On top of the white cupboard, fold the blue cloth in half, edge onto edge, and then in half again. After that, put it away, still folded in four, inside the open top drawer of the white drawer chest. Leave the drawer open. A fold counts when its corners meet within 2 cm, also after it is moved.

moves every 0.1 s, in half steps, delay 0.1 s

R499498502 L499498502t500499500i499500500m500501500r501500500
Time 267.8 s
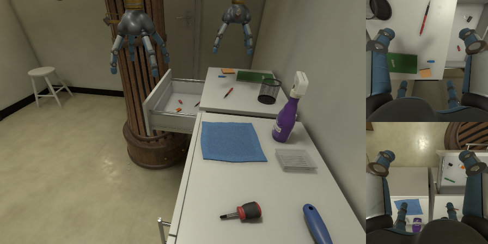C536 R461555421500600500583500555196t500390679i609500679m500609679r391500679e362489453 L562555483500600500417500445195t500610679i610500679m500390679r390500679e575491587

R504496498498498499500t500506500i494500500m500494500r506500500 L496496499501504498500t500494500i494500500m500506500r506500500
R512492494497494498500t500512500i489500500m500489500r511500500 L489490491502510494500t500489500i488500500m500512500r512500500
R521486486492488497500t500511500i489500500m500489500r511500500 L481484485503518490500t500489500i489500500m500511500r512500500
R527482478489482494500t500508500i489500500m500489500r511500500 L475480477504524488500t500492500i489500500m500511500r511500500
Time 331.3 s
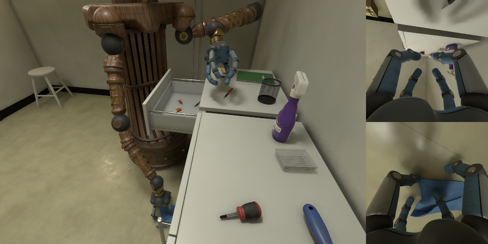C536 R463801409505600497585494448050t500465679i572500679m500535679r428500679e408654461 L543574431505554416568560542050t500535679i535500679m500465679r465500679e608524567

Rt500510502m500492501
Rt500511501m500491500
Rt500512500m500492499
Rt500519494
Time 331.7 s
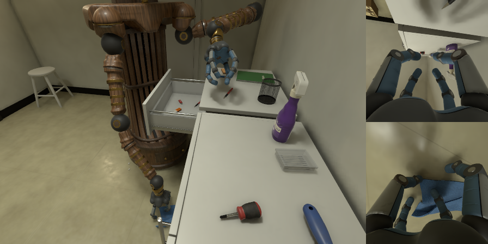C536 R462800410504600498585496447035t500471683i572500679m500526680r428500679e407654461 L543574431505554416568560542050t500535679i535500679m500465679r465500679e608524567

Rt500526487 L498498499
R503506500t500509493
Rt500495500
Rt500488504 L498498503
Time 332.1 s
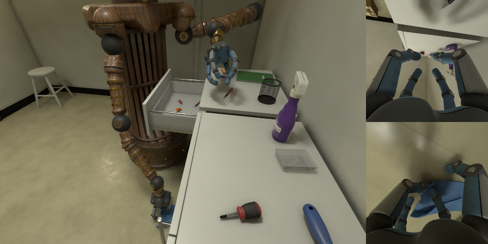C536 R464801409505600497585494448005t500494674i572500679m500518678r428500679e408654461 L543574431505554416568560542050t500535679i535500679m500465679r465500679e608524567

R499500502t500491503
Rt500495502
hold
Rt500498501
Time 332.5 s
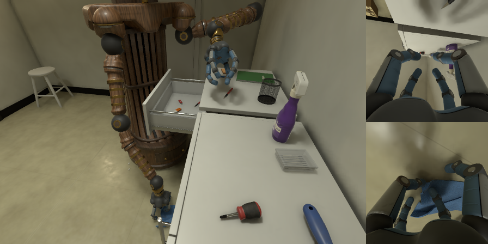C536 R463801409506600496585493448016t500482678i572500679m500518678r428500679e408655461 L543574431505554416568560542050t500535679i535500679m500465679r465500679e608524568

Rm500485492
Rt500519492
Rt500519493m500486493
Ri501499500m500488493
Rm500487493
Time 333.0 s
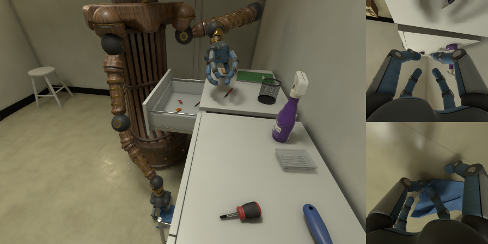C536 R463801409506600496585493448002t500489677i572501679m500510674r428500679e408655461 L543574431505554416568560542050t500535679i535500679m500465679r465500679e608524567

Ri502498500
hold
Rm500486492
Rr499500501
R499498502
hold
Ri499501500r500500499
Rr499500499 L497498500
R500492500i498502500
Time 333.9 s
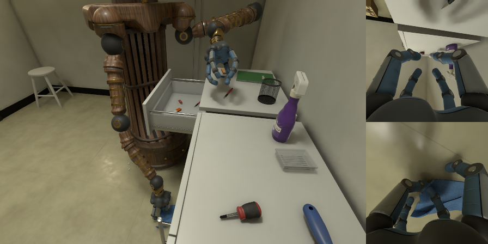C536 R463801409506600496585493448002t500489678i573499679m500510675r428500679e408655461 L543574431505554416568560542050t500535679i535500679m500465679r465500679e608524568

R500480500i498503500
R500470500i499501500
R500464500i500499500
R501460498m500486491
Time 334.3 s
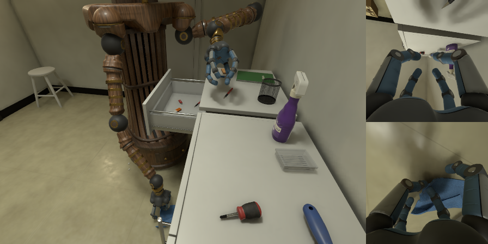C536 R463798409506600496585493448002t500489678i572501679m500510675r427500678e403655462 L543574431505554416568560542050t500535679i535500679m500465679r465500679e608524567

R501460498
R500464500
R500468500
R500476500
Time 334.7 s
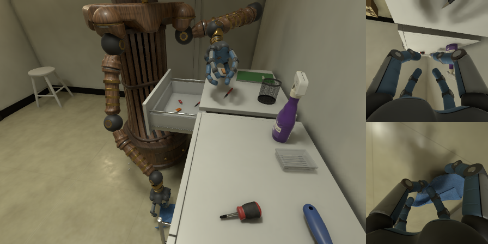C536 R464789409506600496585493448002t500489678i572500679m500510675r427500678e395656464 L543574431505554416568560542050t500535679i535500679m500465679r465500679e608524567

R500488500
hold
hold
hold
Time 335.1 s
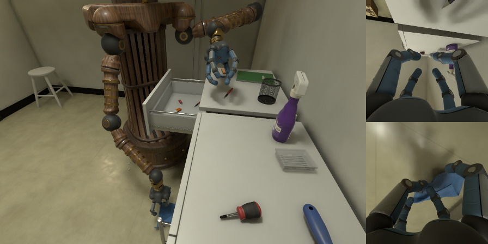C536 R464786409506600497585493448002t500489678i572500679m500510675r427500678e392656464 L543574431505554416568560542050t500535679i535500679m500465679r465500679e608524567

hold
R494478495498498499500e484496495
R489456489497498498500e461494497
R482438484495496496500
R481426482495494496500
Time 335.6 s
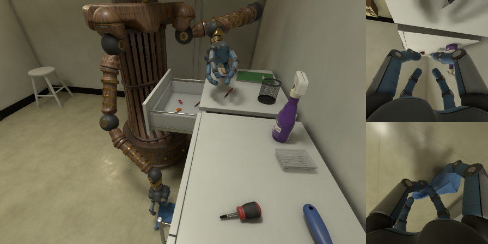C536 R463781407507600495585492449002t500489678i572500679m500510675r427500678e388655464 L543574431505554416568560542050t500535679i535500679m500465679r465500679e608524567

R477418477494494498500
R476416476494494498500e442484495
R477418477495492496500e443480491
R476418476494490495500e445478492
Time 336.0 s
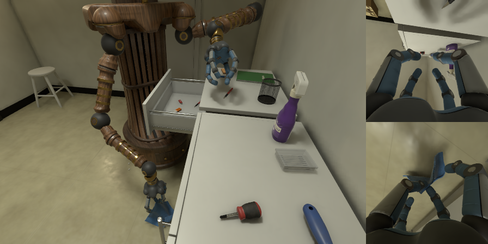C536 R458764403509599490587487453002t500489678i572500679m500510675r427500678e374653466 L543574431505554416568560542050t500535679i535500679m500465679r465500679e608524567

R477418474491490495500e448476492
R475418473491490495500
R477418471494490495500
R478418473494490495500
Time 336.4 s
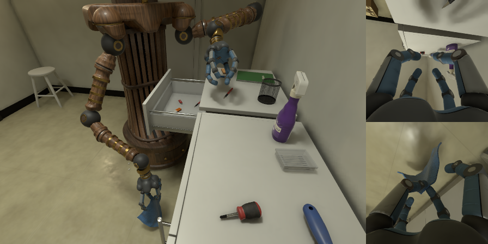C536 R453746397514598485590481461002t500489678i572500679m500510675r427500678e361648465 L543574431505554416568560542050t500535679i535500679m500465679r465500679e608524567

R477418474491490495500
R477420474491490495500
R479428475492490497500
R483438479495492496500
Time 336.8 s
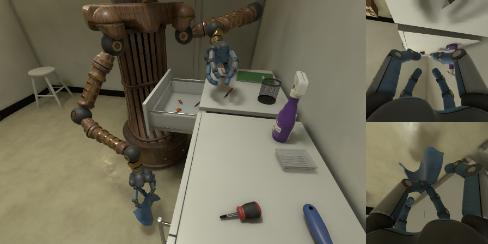C536 R448728391518596480592476469002t500489678i572500679m500510675r427500678e351642464 L543574431505554416568560542050t500535679i535500679m500465679r465500679e608524567

R487452484495494496500
R489466489
R495482496498498499500r501500500
hold
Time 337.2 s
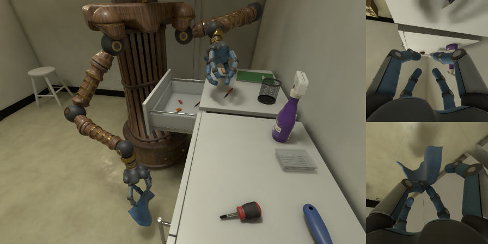C536 R445717387521595477593473474002t500489678i572500679m499510675r427500678e345638463 L543574431505554416568560542050t500535679i535500679m500465679r465500679e608524567

R500498500
hold
hold
hold
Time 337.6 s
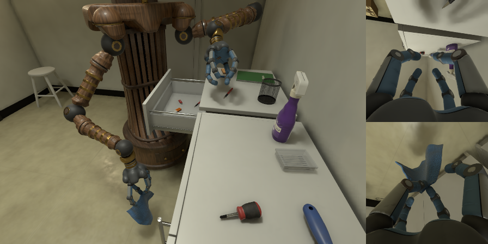C536 R445717387522595477593473475002t500489678i572500679m499510675r428500678e345637463 L543574431505554416568560542050t500535679i535500679m500465679r465500679e608524567

hold
hold
hold
hold
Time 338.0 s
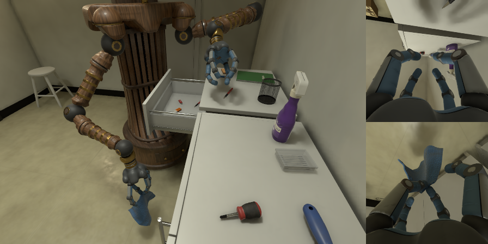C536 R445717387522595477593473475002t500489678i572500679m499510675r428500678e345637463 L543574431505554416568560542050t500535679i535500679m500465679r465500679e608524567

hold
hold
hold
hold
